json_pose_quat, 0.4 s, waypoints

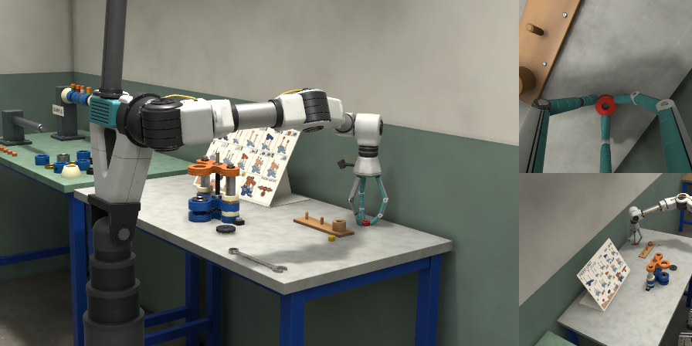R 766 -166 12, 0 1 -100, 100 1 0, 29, tips 0 -20 199, 18 11 199, -18 11 199. Base. Camera -869 -1840 644, 58 79 -21, 81 -59 1
{"arm": {"position": [0.766, -0.166, 0.012], "rotation": [0.002, -0.705, -0.709, -0.002], "gripper": 0.029, "thumb": [0.000, -0.020, 0.199], "index": [0.018, 0.011, 0.199], "middle": [-0.018, 0.011, 0.199]}, "base": [0.000, 0.000, 0.000]}

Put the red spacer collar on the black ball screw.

{"arm": {"position": [0.755, -0.156, 0.038], "gripper": 0.014, "thumb": [0.000, -0.012, 0.197], "index": [0.008, 0.004, 0.196], "middle": [-0.009, 0.005, 0.196]}}
